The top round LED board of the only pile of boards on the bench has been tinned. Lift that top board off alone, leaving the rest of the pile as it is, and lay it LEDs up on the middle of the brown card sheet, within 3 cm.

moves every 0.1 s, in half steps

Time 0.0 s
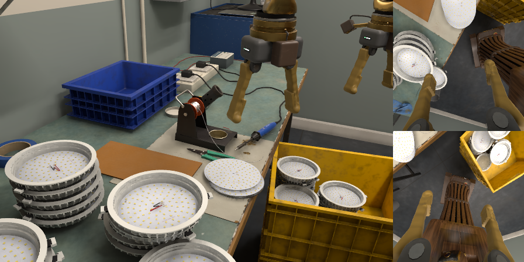C527 R596565426500600500592500538100e669500441 L528562378501600499592499538100e592465365

R503500498 L503500498
L504510507503506501500
L508530524508514502500
L514554545514524503500
L520574563520532506500
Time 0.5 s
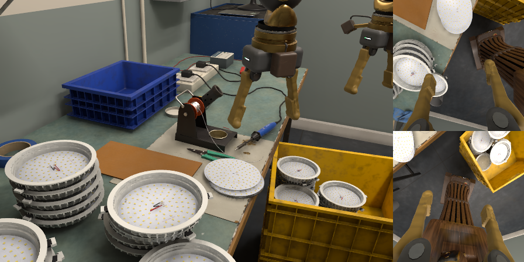C527 R596565426500600500592500538100e670500441 L529567383500600504595499530100e590465365

L525588574522538510500
L525596578524542511500
L527600580523544514500
L528600579520544516500
L530600578517544520500
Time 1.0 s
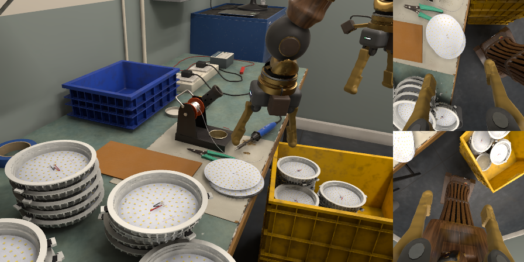C527 R596565426500600500592500538100e670500441 L534587400495598518600505501100e571466363

L529598574513542525500
L528594567512538530500
L524586561510534534500e416588574
L522578550510530539500e439592580
L517570539508526542500e465594591
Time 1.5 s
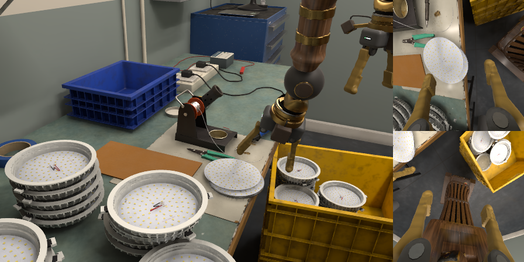C527 R596565426500600500592500538100e670500441 L539606413479594527593527477100e551479371

L516566525510522546500e489594599
L512560516508518547500e511596604
L512558504511516547500e526600606
L508554495511514547500e539606603
L507552484511514547500e548614600
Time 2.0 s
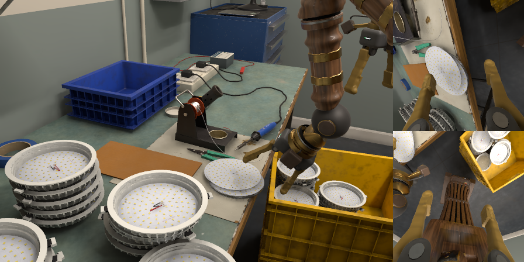C527 R596565426500600500592500538100e670500441 L541618415454581536576557469100e551497389

L506548475509514549500e553620592
L503546470510512546500
L501544468509512544500
L501538471508510535500
L503530475506508529500
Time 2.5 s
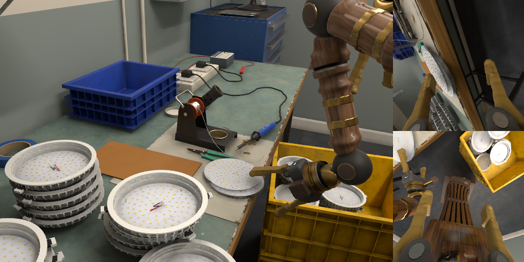C527 R596565426500600500592500538100e670500441 L541627410436562545553578467100e561521405

L503518482504506518500
L501510487
hold
hold
hold
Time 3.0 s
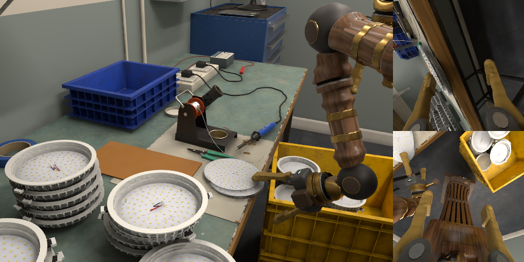C527 R596565426500600500592500538100e670500441 L542629409433558547547582467100e564529408

hold
hold
L501498494
L503498493
hold
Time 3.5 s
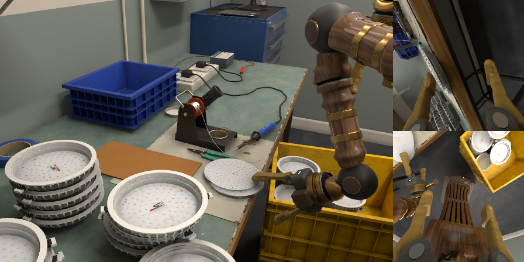C527 R596565426500600500592500538100e670500441 L542629408433558547547582467100e564529408

hold
hold
hold
L501502497
L501504497501498502500
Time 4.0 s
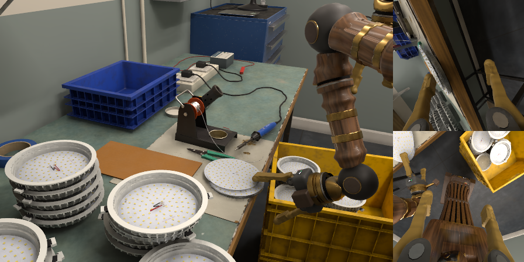C527 R596565426500600500592500538100e670500441 L542629408433558547547582467100e565529408

L499506498
L501506497
L500506496
L500506496
L501508497
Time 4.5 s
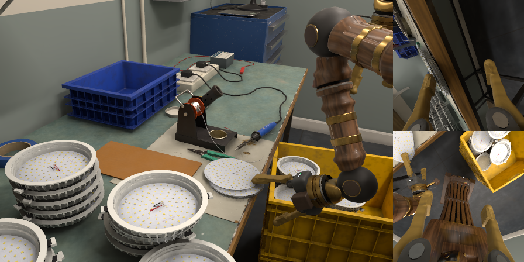C527 R596565426500600500592500538100e670500441 L541630408432557547547582468100e565531408

L501508497
R503500498 L501498497
hold
hold
hold
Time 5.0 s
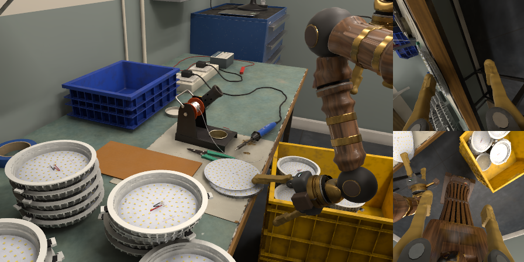C527 R597565426500600500592500538100e670500442 L541631408432557547547582468100e565531408

hold
hold
L502502496
L502506496
L506506494
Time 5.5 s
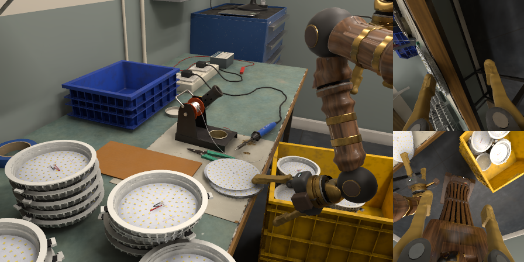C527 R597565426500600500592500538100e670500442 L541631408432557547547582468100e565531408

L513504490
L520502483
L528502478
L535504473500500500500
L537504472502500503500
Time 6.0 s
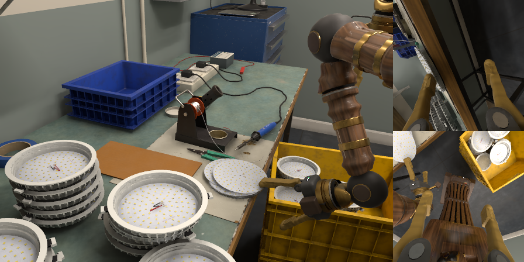C527 R597565426500600500592500538100e670500442 L546631405432557547547582468100e567534409

L533504474504500507500
L527502479508500514500
L513484490515500521500
L497462499522500531476e506530501
L482440509525500536500e488518496
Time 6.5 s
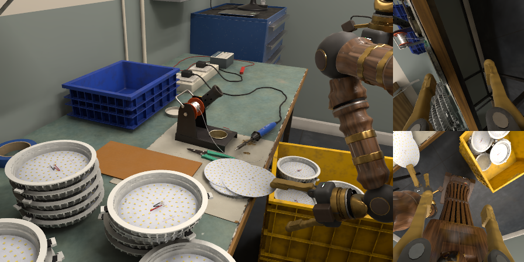C527 R597565426500600500592500538100e670500442 L549628403426543552535590476095e573542410

L474428514527500540460e482504497
L468426517527500540465
L471434518525500536500
L480454513519500526500
hold
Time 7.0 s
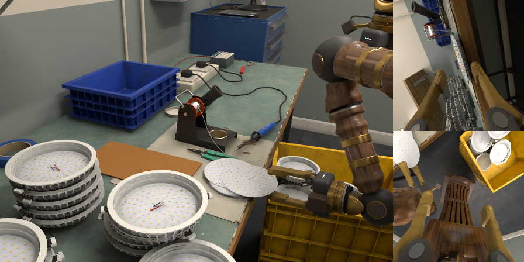C527 R597565426500600500592500538100e670500442 L544616407419516556513599491052e571544410

hold
hold
hold
L501500497500500500460
L501500497500500500460
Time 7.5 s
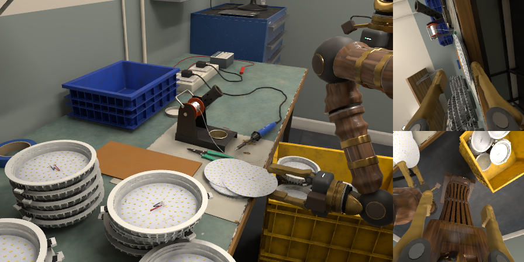C527 R597565426500600500592500538100e670500442 L543615407419514557511599492049e571544410

L500500496500498500460
L500500496500498500460
L500500496500500500477
L502498496
L502498496
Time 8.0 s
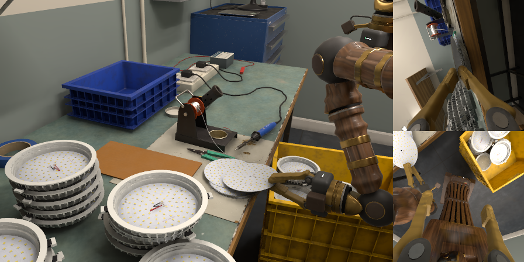C527 R597565426500600500592500538100e670500442 L543615407419514556511599492001e571544410

hold
hold
hold
L501486497
L496472498500498500500e504462502
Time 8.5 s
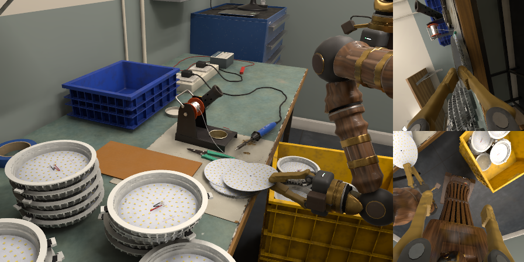C527 R597565426500600500592500538100e670500442 L543614407419514557512599492001e571544410

Re494516506 L485454502499498498500e512434504
L471442506498496497500e508406502
L443436514496494493500
L417438521494490490500
L395448528492488486500
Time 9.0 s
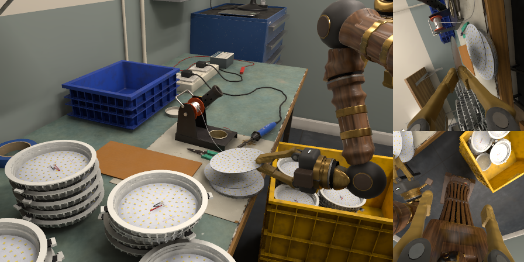C527 R597565426500600500592500538100e670500442 L533603410417519553516598490001e571527409

L385460532490488485500
L380472535490490485500
L377480534490490485500
L376486535490490485500
L376490535492490484500e440456453
